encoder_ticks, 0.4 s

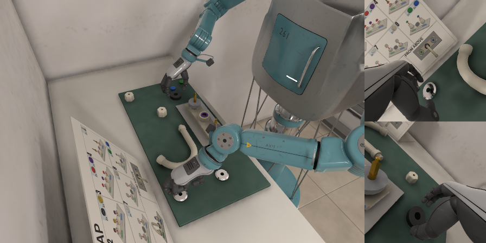R joints 16 54 -44 123 14 -66 59, 403 -256 845, 0 0 -100, 100 0 0, 59, tips 15 10 124, 24 84 126, 6 84 125. L joints 58 32 -78 83 28 -56 60, 567 163 834, -1 0 -100, -100 5 1, 30, tips 16 -16 107, 16 -79 108, 6 -44 74. Torso joints 357. Base. Camera 754 497 1480, -33 -64 -70, -90 43 3
2230,2667,1551,3446,2209,1297,2716,59,15,10,124,24,84,126,6,84,125,2713,2410,1165,2988,2369,1408,2735,30,16,-16,107,16,-79,108,6,-44,74,357,0,0,2048

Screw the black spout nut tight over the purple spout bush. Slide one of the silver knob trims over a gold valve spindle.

2229,2663,1551,3448,2203,1290,2722,59,15,10,124,24,84,126,7,84,125,2707,2388,1172,2934,2354,1421,2749,31,16,-15,108,16,-79,108,6,-44,74,357,0,0,2048
